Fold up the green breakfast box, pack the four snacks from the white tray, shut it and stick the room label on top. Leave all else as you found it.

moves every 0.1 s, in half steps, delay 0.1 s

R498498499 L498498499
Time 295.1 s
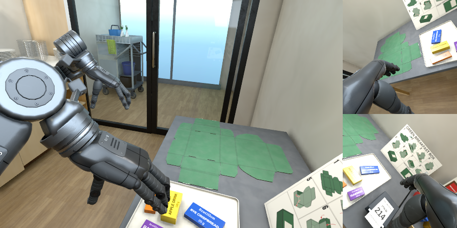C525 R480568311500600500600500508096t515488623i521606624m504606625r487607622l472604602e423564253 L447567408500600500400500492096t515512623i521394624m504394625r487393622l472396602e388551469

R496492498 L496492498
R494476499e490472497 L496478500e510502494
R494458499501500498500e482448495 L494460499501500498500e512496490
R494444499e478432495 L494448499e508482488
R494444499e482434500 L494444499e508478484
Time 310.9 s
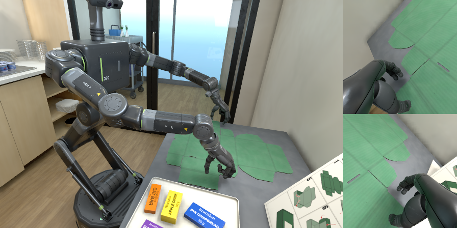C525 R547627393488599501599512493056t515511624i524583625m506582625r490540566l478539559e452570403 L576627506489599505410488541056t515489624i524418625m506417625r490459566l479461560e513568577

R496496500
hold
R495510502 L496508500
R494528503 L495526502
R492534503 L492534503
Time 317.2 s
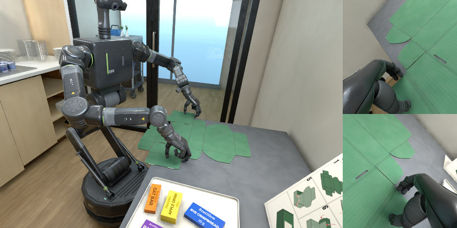C525 R509633422489599501599511492056t515511624i524583625m506582625r490540566l478539559e413581419 L538633534490599504410489542056t515489624i524418625m506417626r490459566l479461560e509571621

R508472497 L508472497
R508444497i500499500 L508444497
R501430507t500498500i500501500m500501499 L502430501500502500500t500497500i500502500m500503500
R494446546500504496500 L512440508493512492500t500495500i500504500m500506500
R487480590499506493500i500501500 L522466518486522484500t500495500i500505500
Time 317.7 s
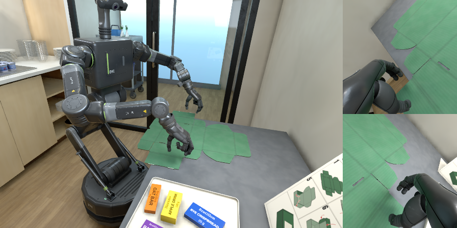C525 R511621425491600501599509491059t515510624i524584625m506584625r490540566l478539559e414577417 L541621534492600502411492545052t515487624i523419626m506420626r490459566l479461560e509566623

R486500614498506490500 L531482523483528480500t500496500i500505500m500506500
R488500618497506489500 L533484524482530479500t500496500i500505500m500506500
R489502616498508490500 L534484522482530479500t500496500i500505500m500506500
R487502615498508490500 L534484522482528479500t500496500i500506500m500506500
R487502615499508488500e524530533 L532484521482528479500t500496500i500506500m500506500
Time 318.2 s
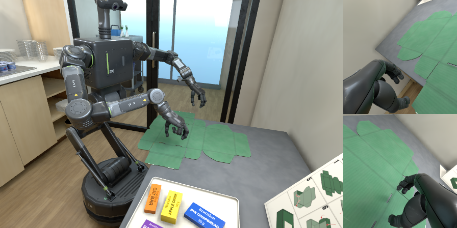C525 R509622455500600499599500485059t515510624i524585625m506584625r490540566l478539559e415586423 L550617539508599486426515565037t515480624i523427626m506430626r490459566l479461560e502559635

R487500615499508488500 L531484523482530479500t500496500i500506500m500506500
R487500613498506490500 L532484521482530479500t500496500i500506500m500506500
R488500606498506490500 L531484518483528480500t500495500i500506500m500506500
R489500582499504493500 L523490512485522485500t500495500i500506500m500506500
R492500554500504496500 L517494507489514490500t500495500i500506500m500506500
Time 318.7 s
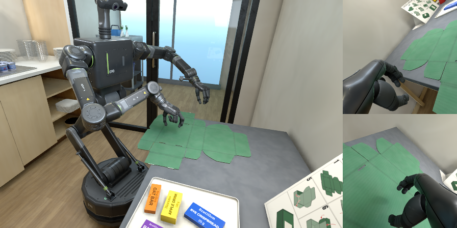C525 R507622482509600498597491479059t515510624i524585625m506584625r490540566l478539559e423594434 L559614544519593468448537577021t515474625i523437626m506440626r490459566l479461560e498553640

R496500534 L508498502494508495500t500495500i500506500m500506500
R495500531499502497500 L507498499494508495500t500495500i500506500m500506500
R496498534500502496500 L507500499494508495500t499495500i500506500m500506499
R496498534500502496500 L508500502494510495500t499495500i500507500
R494506533499502497500 L509502500494512495500t500494500e500522496
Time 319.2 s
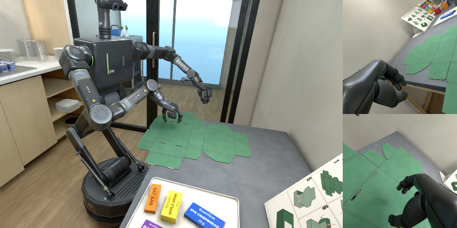C525 R506622491512599497596488477059t515510624i524585625m506584625r490540566l478539559e426597440 L562614544520590461456544578004t515466625i524446626m506449625r490459566l479461560e498555640

R495528531499502497500 L515506497489516494500t500494500i500504499
R494550529e495520522 L521510490483522493500t500494500
R497550519e492516516 L525518491479526493500e498590470
R497536510501500498500e493512510 L532518490477530492500t501491497i499504498m500505498r500500499l500500499e500604453
R496518503498500490500e486512502 L534522491477530492500t502481491i497510496m499510495r500500497l500500498e506606433
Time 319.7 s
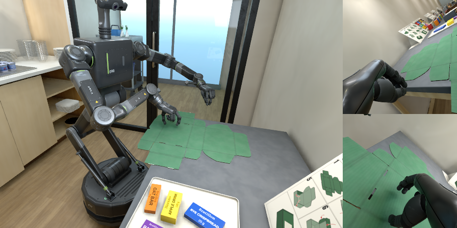C525 R505631497513599496596487476059t515510624i524585625m506584625r490540566l478539559e425600444 L567617543516583447472556578000t515460625i524449626m506449625r490459566l479461560e498566636

R491506500494500477500e475516496 L532522490475530492500t502480491l501500497e515596415
R487502500492500469500e467518494 L530522491477530492500t501490496i499505498m500504498r500500497e525576400
R487502500492500467500e466518496 L528522490479528493500t501499500i500502499m501500500r500500497l501499497e538552389
R488502501492500467500e467518499 L523518490482524495500t500500499i500501499r500500497
R488502501492500467500e466518500 L511510492i500501500r500500497l500500498
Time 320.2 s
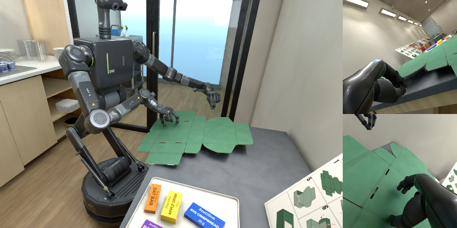C525 R504632498536593491590462477060t515509624i524585625m506584625r490540566l478539559e418605443 L575623539504568426496574567000t515459624i524450625m506451625r490460561l479460555e505589608

R488502501492500464500e466518500 L503502499498504499500r500499498l500499499
R487502500491500461500e467518503 Lr500499499
R487504500491502461500e469518504 Lr500499500
R487504500491502461500 L498496499l500500501
R490504502492500467500 L499498497r500500501
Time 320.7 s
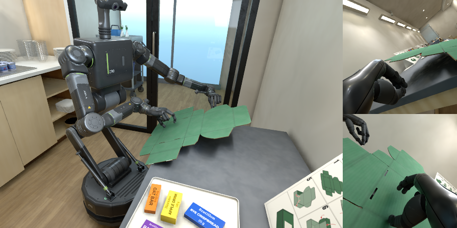C525 R502631498563576484573435481060t515509624i524585625m506584625r490540566l478539559e409609444 L576623539502567426498574567000t515460623i524450625m506451625r490459560l479459554e506589606

R494504499495498479500 Lt500496500
Rt501500500
hold
Lt500497499i499502499
hold
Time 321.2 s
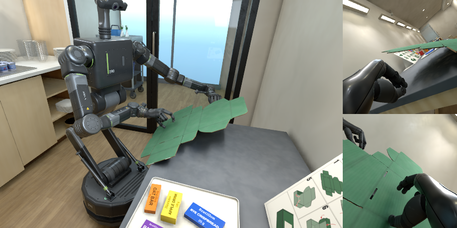C525 R502632499570570483568428483060t515509624i524585625m506584625r490540566l478539559e407610444 L576623539502567426498574567000t515459624i524450625m506450625r490459561l478459555e506589606

hold
L491502461500506500500
L486506423500510500500
L479508401500512500500
L478506403500510500500
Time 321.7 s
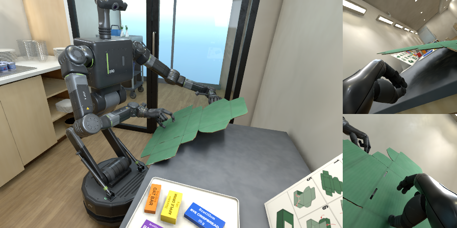C525 R502631498570570483568428483060t515509624i524585625m506584625r490540566l478539559e407610444 L573624527498567426502574567000t515459624i524450625m506451625r490459561l478459555e507590599

L475504406500510500500
L472502407500510500500
L468502409500508500500e504504457
R501498498499502502500 L469502407500508500500e503502454
R506500497503502515500t499501500 L471502408501508498500
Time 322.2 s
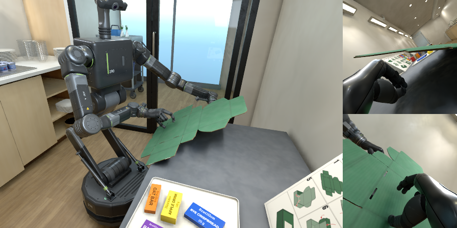C525 R502632498569570482568428483060t516509624i524585625m506584625r490540566l478539559e407610444 L566626505492567426506574566000t515459624i524450625m506451625r490459561l478459555e508592588

R513500496508500529500 L471502413501508498500
R514500494509500534500 L481500445
R512500495508500536500e533482497 L492498480
R511500497509500539500e538480497 L498498499500500500500
R510500498509500539500e539480498
